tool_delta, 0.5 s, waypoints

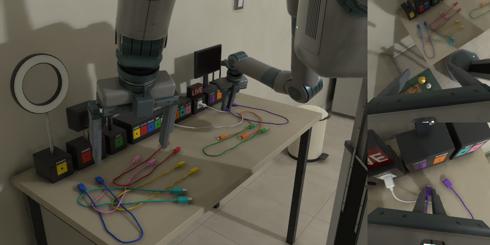R 193 649 1611, -12 94 32, 93 -1 38, 18. L -105 353 662, -15 94 31, 90 0 44, 128. Base. Camera 1425, 0 41 91, 100 0 0

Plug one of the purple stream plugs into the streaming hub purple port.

R507468439502500495482 L500500500 B500500500
